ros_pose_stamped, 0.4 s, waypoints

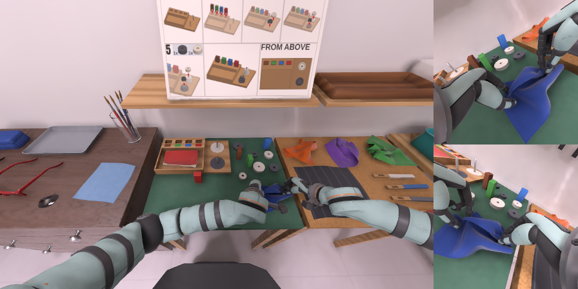R 414 -266 24, 0 34 -94, 100 1 0, 0, tips 13 38 105, 13 49 106, 6 38 54. L 411 -172 14, 2 -38 -93, -100 -2 -2, 6, tips 13 -26 105, 13 -53 106, 5 -36 62. Base. Head 0 37. Camera 179 -2 567, 66 0 -75, 0 -100 0
right_pose: {position: {x: 0.4136, y: -0.2657, z: 0.0235}, orientation: {x: -0.693, y: -0.699, z: -0.123, w: 0.123}}
right_gripper: {position: 0.0000}
right_thumb: {thumb_x: 0.0132, thumb_y: 0.0380, thumb_z: 0.1051}
right_index: {index_x: 0.0131, index_y: 0.0493, index_z: 0.1055}
right_middle: {middle_x: 0.0055, middle_y: 0.0376, middle_z: 0.0542}
left_pose: {position: {x: 0.4106, y: -0.1719, z: 0.0136}, orientation: {x: 0.698, y: -0.689, z: 0.144, w: 0.129}}
left_gripper: {position: 0.0064}
left_thumb: {thumb_x: 0.0133, thumb_y: -0.0256, thumb_z: 0.1050}
left_index: {index_x: 0.0132, index_y: -0.0529, index_z: 0.1059}
left_middle: {middle_x: 0.0051, middle_y: -0.0363, middle_z: 0.0624}
base: {forward: 0.0000, left: 0.0000, turn_left: 0.000}
head: {pan: -0.002, tilt: 0.650}

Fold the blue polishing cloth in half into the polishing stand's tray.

right_thumb: {thumb_x: 0.0132, thumb_y: 0.0484, thumb_z: 0.1013}
right_index: {index_x: 0.0142, index_y: 0.0412, index_z: 0.1035}
right_middle: {middle_x: 0.0055, middle_y: 0.0371, middle_z: 0.0543}
left_pose: {position: {x: 0.4071, y: -0.1717, z: 0.0133}, orientation: {x: 0.699, y: -0.689, z: 0.141, w: 0.131}}
left_gripper: {position: 0.0000}
left_thumb: {thumb_x: 0.0128, thumb_y: -0.0328, thumb_z: 0.1045}
left_index: {index_x: 0.0138, index_y: -0.0445, index_z: 0.1055}
left_middle: {middle_x: 0.0051, middle_y: -0.0363, middle_z: 0.0626}
base: {forward: 0.0000, left: -0.0001, turn_left: 0.000}
